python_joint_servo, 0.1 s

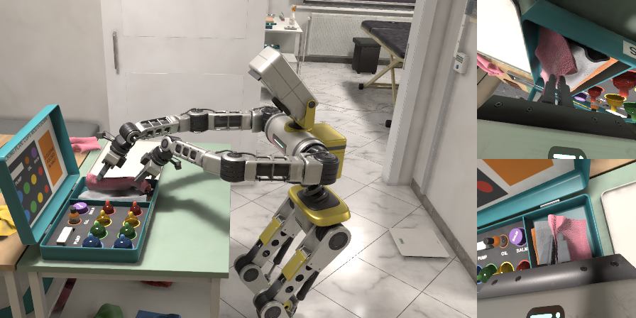R joints 89 17 -84 38 -112 62 47, 734 -213 98, 56 -6 -82, -32 -93 -16, 6. L joints 92 -8 -95 56 -108 53 -122, 598 -163 98, 53 -36 -77, 31 93 -22, 6. Torso joints 331. Base. Camera 811 1432 955, -32 -84 -43, -94 33 5
right.servo_j([1.547, 0.289, -1.466, 0.664, -1.957, 1.080, 0.820])
right.gripper.move(0.006)
left.servo_j([1.609, -0.142, -1.662, 0.973, -1.893, 0.926, -2.131])
left.gripper.move(0.006)
torso.move(0.331)
base.move(0.000, 0.000, 0.000)

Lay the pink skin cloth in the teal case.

right.servo_j([1.545, 0.293, -1.468, 0.672, -1.963, 1.072, 0.828])
right.gripper.move(0.005)
left.servo_j([1.612, -0.143, -1.664, 0.977, -1.889, 0.935, -2.137])
left.gripper.move(0.004)
